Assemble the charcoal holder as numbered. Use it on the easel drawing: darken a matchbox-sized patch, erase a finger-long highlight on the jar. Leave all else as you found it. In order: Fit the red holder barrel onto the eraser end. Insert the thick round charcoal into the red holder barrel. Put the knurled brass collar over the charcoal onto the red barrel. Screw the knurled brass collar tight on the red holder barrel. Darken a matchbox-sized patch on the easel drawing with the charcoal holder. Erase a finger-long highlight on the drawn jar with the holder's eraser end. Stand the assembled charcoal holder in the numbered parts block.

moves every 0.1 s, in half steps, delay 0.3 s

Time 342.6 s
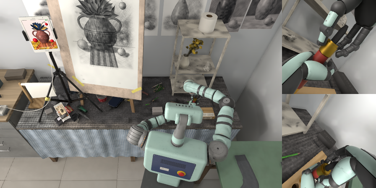C549 R609796497496600503598503518029t512518604i520560605m505559606e635737435 L621811496600509498498496400000t529445586i517467555m505467554e510816447

R502498498504400502500
R500496498504396502500
R500496498504396502500 Lm500492495
R500498500504396502500
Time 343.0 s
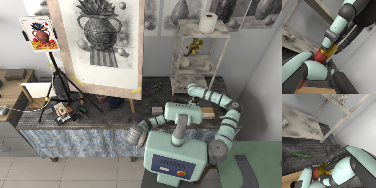C549 R609796497495600502569503573028t512519604i520560605m505559606e651746428 L621811495600509498498496400000t529445586i517467555m505467554e510816447

R500498500504396500500
R498498500504394500500
R498498500504394502500
R498496500504396502500
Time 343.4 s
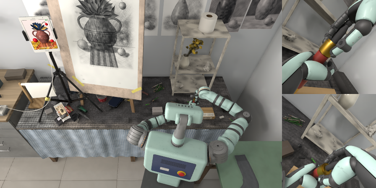C549 R609796497495600499497501600028t512519604i520560605m505559606e663756419 L621811495600509498498496400000t529445586i517467555m505467554e510816447

R496496500504396502500
R494498500504394500500
R494498500506396500500
R494496498506396500500
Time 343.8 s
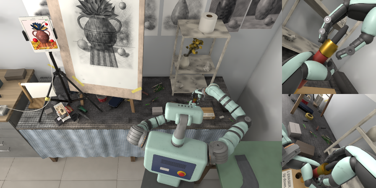C549 R610796497495600498427498568028t512519604i520560605m505559606e662764420 L622811495600509498499496400000t529445586i517467555m505467554e510816447

R494496496506394498500
R496496496506394498500
R496496496504416498500
R494496496502456496500
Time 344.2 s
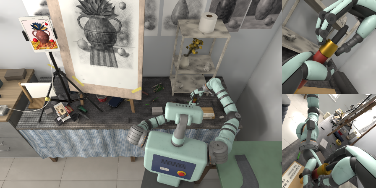C549 R609796498496600498400496495028t512519604i520560605m505559606e647765432 L622811495600509498499496400000t529445586i517467555m505467554e510816447

hold
hold
hold
hold
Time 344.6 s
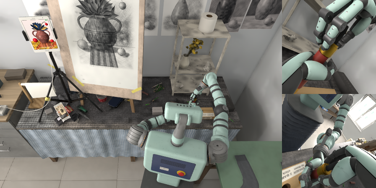C549 R609796498497600499410497457028t512519604i520560605m505559606e633760439 L621811496600509498499496400000t529445586i517467555m505467554e510816447

hold
R498496494
hold
hold
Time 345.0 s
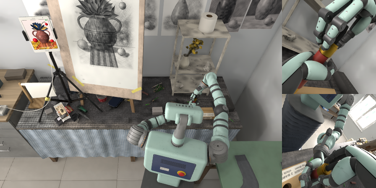C549 R609796498498600499410497457028t512519604i520560605m505559606e633760439 L621811495600509498499496400000t529445586i517467555m505467554e510816447

R498498494 Li502492493
hold
Rt500502500i500497500m500497499
Rt500505500i500495500m500494499
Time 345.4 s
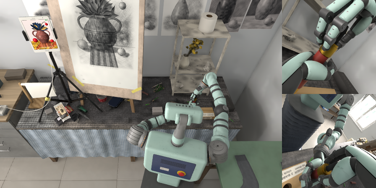C549 R609796497498600499410498457028t512519604i520560605m505559606e633760439 L621811495600509498499496400000t529445586i517467555m505467554e510816447

Rt500505500i500495500
Rt501500500i500494500m500498500
Rt501505499i499498499
Rt501515496i499494498m500494498
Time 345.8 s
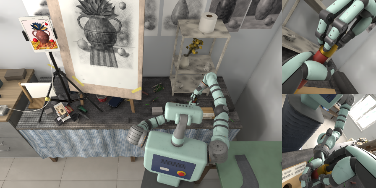C549 R609796497498600499410498458023t512521605i520556606m505556605e633760439 L621811495600509498499496400000t529445586i517467555m505467554e510816447

Rt502519494i498493497m500492497
Ri499492498
R498496494500504500500t502517495i499491498m500491497
R498496494500526500500e532522487 Li501492493
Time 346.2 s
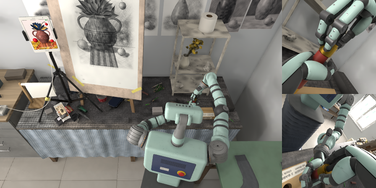C549 R609796497498600499410498458020t512523604i520555605m505555605e633760439 L621811495600509498498496400000t529445586i517467555m505467554e510816447

R498496496500556500500t502517495i498491497
R500496496498582500500t502520494i498490497m499490496
R502496494498598502500t503522492i498489496m499489495
R500496494498604502500t503524491i498488496m500488495
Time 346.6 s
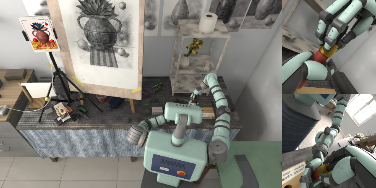C549 R609796497498600499404498471020t512523604i521555606m505555605e637762437 L621811495600509498499496400000t529445586i517467555m505467554e510816447

R498496496498604502500
R498496496498604502500
R498498496498606500500
R496498496498606500500
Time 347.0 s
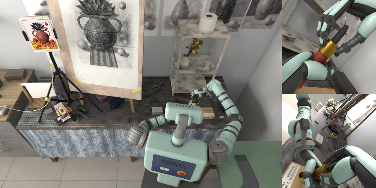C549 R609796497497600499414498550019t512523604i521554605m506555605e659769422 L622810495600509498499496400000t529445586i517467555m505467554e510816447

R496496496498604502500
R498496498498604502500
R496496498496606500500
R496498498496606500500
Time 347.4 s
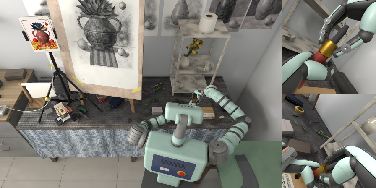C549 R609796497496600500475499597019t512524604i521554605m506556605e664761418 L622811495600509499499496400000t529445586i517467555m504467554e510816446

R496496498498606498500
R496496496496606498500
R496496496496606498500
R496496498496606498500
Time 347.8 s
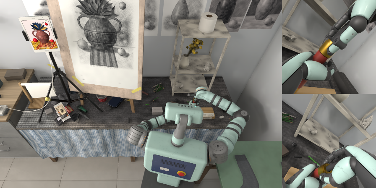C549 R609796497495600501542502591019t512524604i521555605m506556605e659754423 L621811495600509499499496400000t529445586i517467555m504467554e510816446

R496496498496600498500t504523492m499487494e401444536
R498496496498566498500
R498494496500526498500 Lm501492495
hold
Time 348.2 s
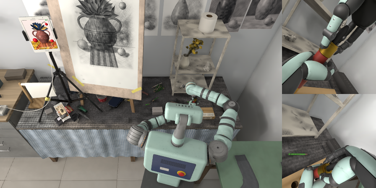C549 R609796497496600501597503525019t513524604i521555605m506555605e636740435 L621811495600509499499496400000t529445586i517467555m504467554e510816446

hold
hold
hold
Rt501515495i498492497m499492497
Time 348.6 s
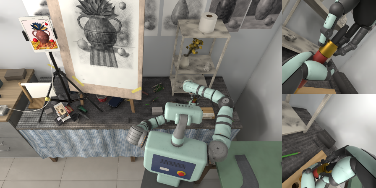C549 R609796497497600502599503514019t514523604i521555605m506555605e633738436 L621810495600509499499496400000t529445586i517467555m505467554e510816447

Rt500504499i500498499m500498499
Rt500499500i500501500m500501500
Rt500498500i500501500m500501500
Rt500498500i500501500m500502500
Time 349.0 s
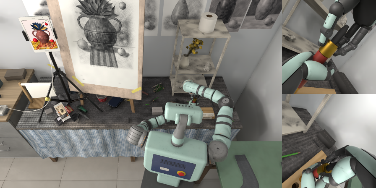C549 R608796497497600502599503514020t515523604i521556605m506555605e633738436 L621811495600509499499496400000t529445586i517467555m505467554e510816447

Rt500498500i500502500m500502500
Rt500497500i500502500m500503500
Ri499502500m500502500
R500496498500492500500m500500499
